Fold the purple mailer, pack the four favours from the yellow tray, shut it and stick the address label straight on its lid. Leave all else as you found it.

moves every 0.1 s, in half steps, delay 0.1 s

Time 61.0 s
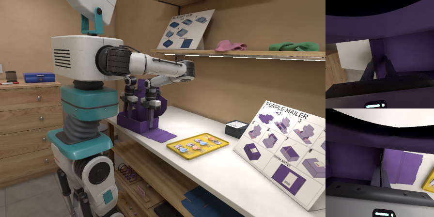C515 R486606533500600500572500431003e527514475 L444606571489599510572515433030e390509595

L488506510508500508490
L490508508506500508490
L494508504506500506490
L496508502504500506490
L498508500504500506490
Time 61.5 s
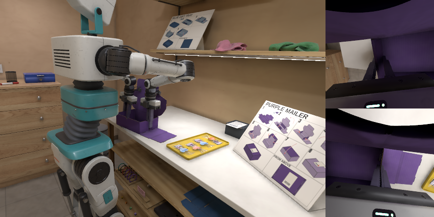C515 R486606533500600500573500431003e527514475 L442606572487598513572518433021e390508595

L500508500502500504491
L500508500502500504491
L500508500502502504491
L500508498498502500500
L502508498494500496500
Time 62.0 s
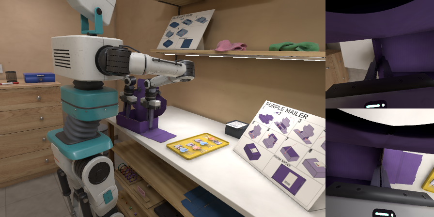C515 R486606533500600500573500431003e527514475 L442606572487598512572517433017e390508595

L502506496494500496500
L500506498498500498493
L498506500506500506493
L496506500512500514494
L496514502516500518493
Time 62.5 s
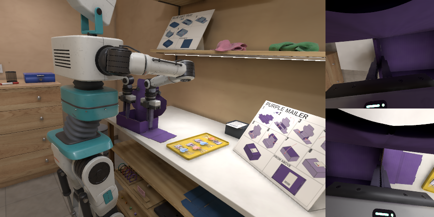C515 R486606533500600500573500431003e527514475 L443606572493600507573510432013e385509596

L496520504518500520493
L496524504520502522492
L496524504518502522491
L496518502514500516490
L498512502508500510526
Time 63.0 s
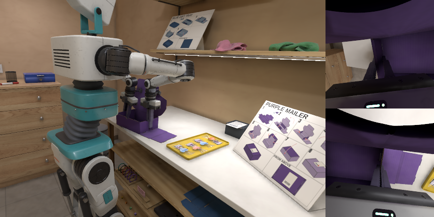C515 R486606533500600500573500431003e527514475 L442606573482597518571526434022e395509594

hold
hold
hold
hold
hold
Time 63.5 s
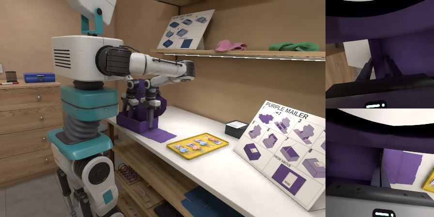C515 R486606533500600500573500431003e527514475 L442608573478595521570531435048e399510593

hold
L508464492500500500494e504478500
L516430484498500498500e506460500
L520418482490500488500e474452508
L518428484480500480500e440466515
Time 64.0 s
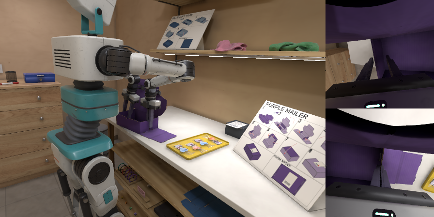C515 R486606533500600500573500431003e527514475 L444598570479596520570529435048e399506593

L520456482474500476500e432488515
L522484478474500476500e440504511
L516504484482500482500
L508518494490500490500
L502528500
